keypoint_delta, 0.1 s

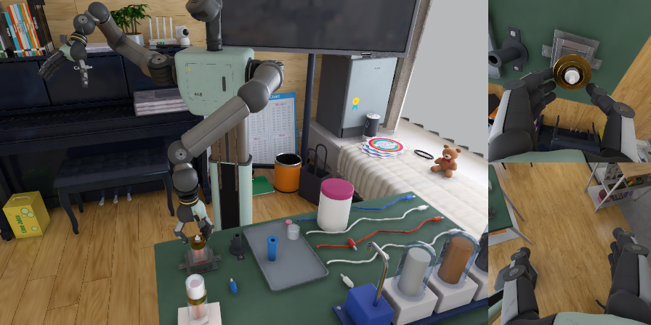R -673 294 1191, -21 73 -65, -97 -24 4, 126, tips 0 -75 145, 23 74 147, 0 74 147, -23 74 147. L -173 733 818, 4 100 4, -90 5 -43, 48, tips 0 36 145, 23 -28 146, 0 -30 147, -23 -30 147. Base. Camera 838, -1 48 87, 100 1 0

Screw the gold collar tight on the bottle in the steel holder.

R500500498499501500499501500 L501501495483501492513500504t500506499i500496499m500491500r500491500 B500500500
